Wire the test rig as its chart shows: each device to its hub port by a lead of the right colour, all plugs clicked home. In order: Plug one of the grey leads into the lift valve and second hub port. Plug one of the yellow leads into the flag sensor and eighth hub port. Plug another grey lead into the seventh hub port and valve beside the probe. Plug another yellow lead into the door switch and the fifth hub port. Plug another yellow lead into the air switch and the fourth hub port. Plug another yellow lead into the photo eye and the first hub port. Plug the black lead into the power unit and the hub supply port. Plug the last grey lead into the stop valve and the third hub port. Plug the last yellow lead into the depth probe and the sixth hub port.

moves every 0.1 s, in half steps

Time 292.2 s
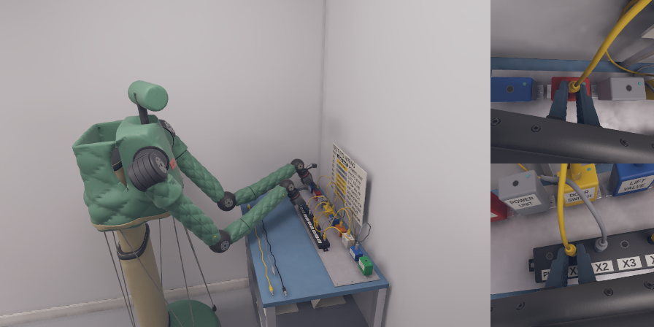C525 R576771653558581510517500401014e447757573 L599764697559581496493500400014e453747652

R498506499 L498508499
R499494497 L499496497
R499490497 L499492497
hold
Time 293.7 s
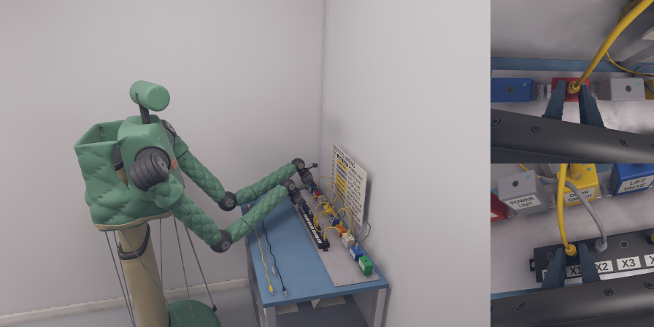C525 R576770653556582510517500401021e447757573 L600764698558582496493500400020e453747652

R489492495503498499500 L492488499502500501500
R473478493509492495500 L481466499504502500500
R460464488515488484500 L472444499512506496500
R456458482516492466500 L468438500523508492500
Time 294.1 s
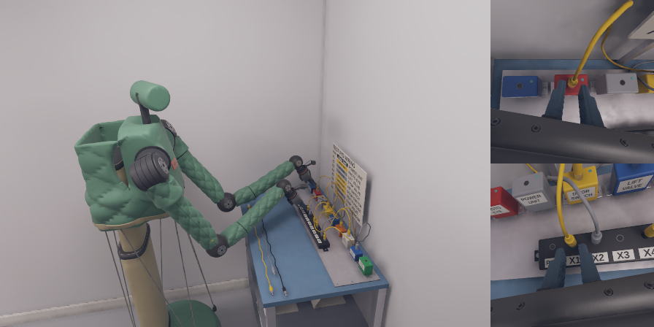C525 R570766651561577519523506403021e442761569 L596757698559581499490506401021e452748651

R459460475515496452500 L468444500533508488500
R464462470513498442500 L467452502540506486500
R470462466506500442500 L467464502544504488500
R470466462497500443500 L462468498548502489500e454530503
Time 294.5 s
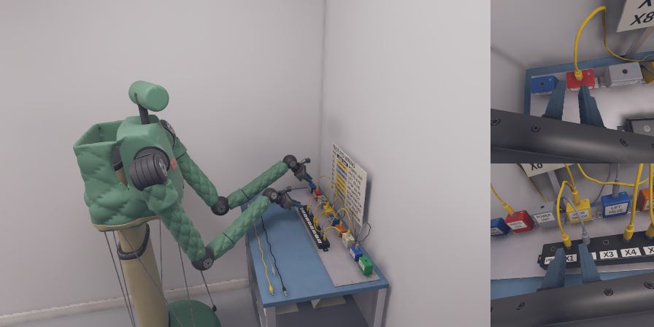C525 R563758645585547524525503403021e425769556 L589748698566573519488535407021e442755652

R464470455486498445500 L458470492549500492500
R459478442470500451500 L452472485549498496500
R456486433459506462500 L448476485545496501500
R459492425452514470500e462508456 L445484486541496506500
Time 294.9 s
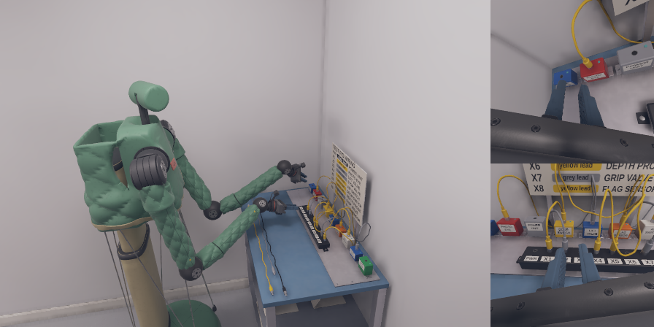C525 R556755635595524517522478405021e412773545 L580743696567563540490561421021e431761652

R462494422450518480500 L446490489535496510500
R467496417447522487500 L448494490532496513500
R469496416447526492500 L448496490529494514500
R470494414448530496500 L447496492526494515500
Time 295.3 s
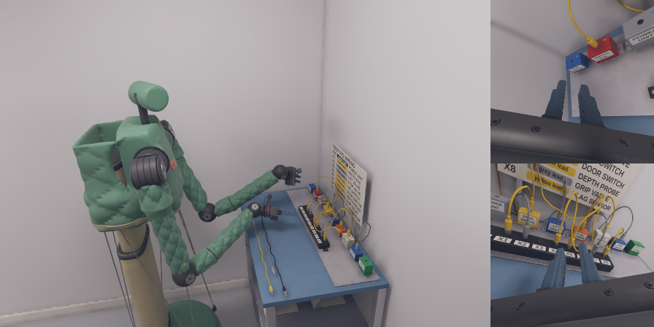C525 R549754616599515492503440420021e405774537 L568742693559556558485578439021e423765652

R470492414450532501500 L445498491524496516500
R471494413450532506500 L442500489525496519500
R474498416452532511500e499500493 L439504490524498521500
R477502417455532516500e503500497 L440504489523498522500
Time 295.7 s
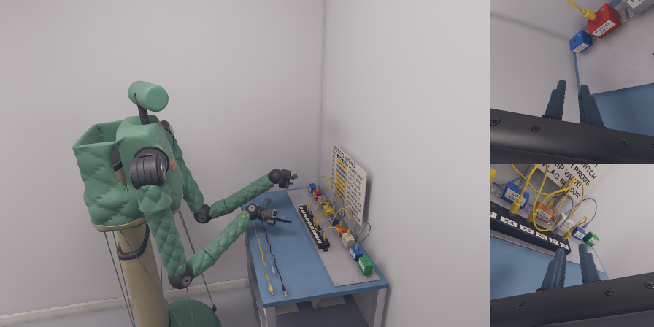C525 R544753599594513467492416446021e401774534 L557742691551553568475584453021e416768653

R481506419454532522500e506500502 L440506489521500523500
R481510419456530528500 L438510488520500525500
R482510422459528533500 L440512489519500527500
R483512424462526536500 L440512489517500528500
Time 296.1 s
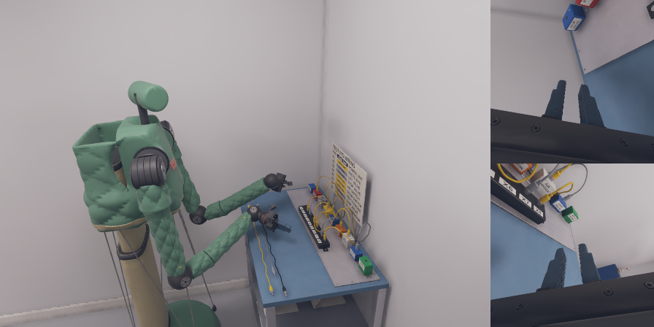C525 R540755582582517445503403474021e401775533 L545745688541552575459584465021e408770655

R483512426462526541500 L442512489517502528500
R483510426465524544500 L444516490515502528500
R482508428467522543500e518498499 L447516492515502528500
R481506425469520546500 L447516492512502529500
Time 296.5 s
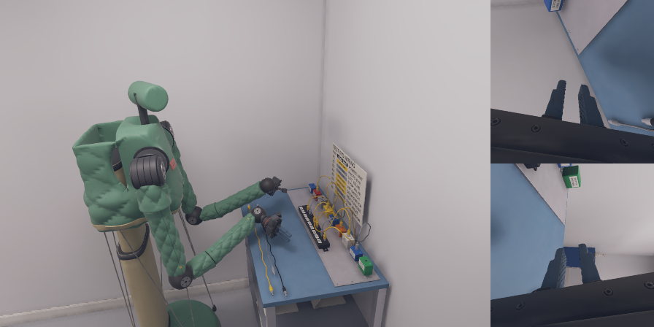C525 R537758567566523428529404497021e402774534 L533749686532551580442577474021e402772656

R479504425472518549500 L447516492512504529500
R478502426475516550500 L448516490512504529500
R477502428477514551500e511500500 L449520492510502528500
R475502427481512553500e495502524 L451520493508502529500e479504494
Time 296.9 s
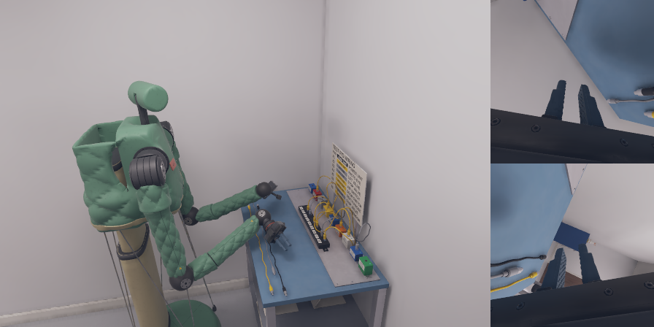C525 R533759551548530417562422508021e403774532 L523753684524550583427565482021e395773658

R475504423486510555500e486504535 L449522492508504529500e472504469
R473506422491506555500e481504546 L447524492507504531500e465502458
R473510418494502558500e474504559 L445526491505504530500e466502471
R474514416501496556500e480502539 L445526491503506529500e465500464
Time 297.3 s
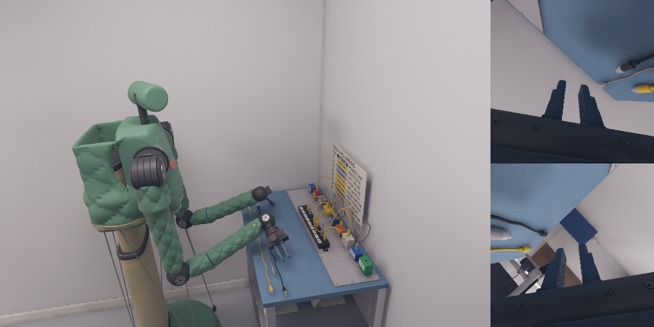C525 R528761535531541414588454510021e398775540 L513758682516551584414549487021e388774652

R473518411507490557500e490502498 L443534492501506530500e456500448
R471524406513484553500e492500460 L440542489498506532500e458500455
R471530413514486546500e492500467 L442544489497504529500e464500488
R472534435507498535500e495500507 L452544491497500524500e477502514
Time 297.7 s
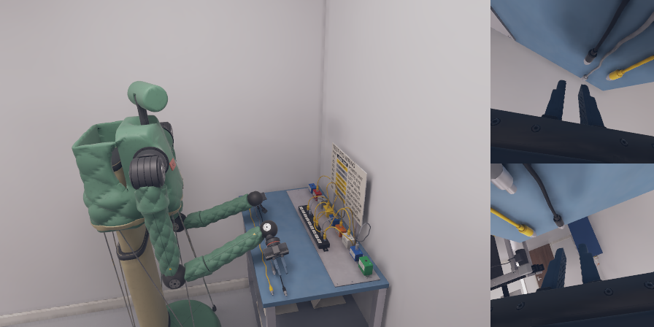C525 R523767516522557420598486516021e394775536 L501767680508555583405529490021e378774645

R477530467501506524500e499500539 L465536496498496516500e490502515
R487516490e502500531 L483520504
Re506500511 L494504504
L497498501
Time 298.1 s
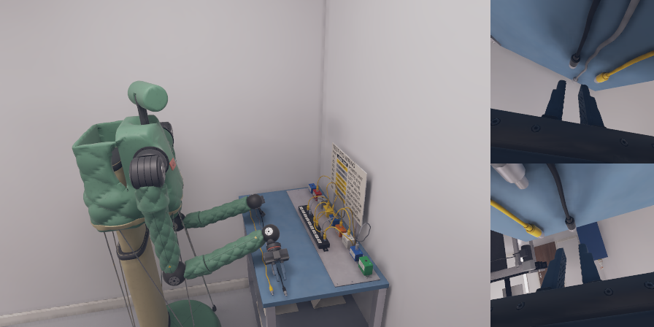C525 R521770514515558420599494514021e393775541 L498771680504556583404524488021e375774647

hold
hold
R497496501
R496496505 L497498503
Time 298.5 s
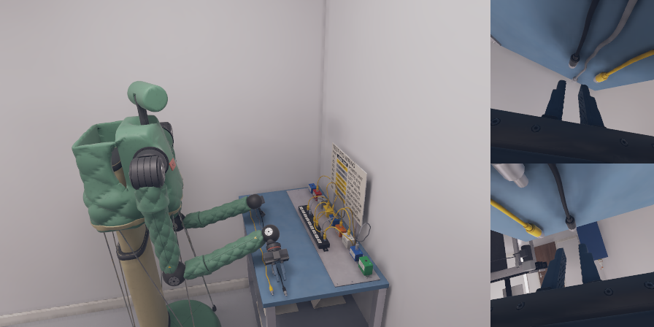C525 R521770513515558420599493513021e393775541 L498771679504556583404524488021e375775646

L496498505
hold
hold
hold
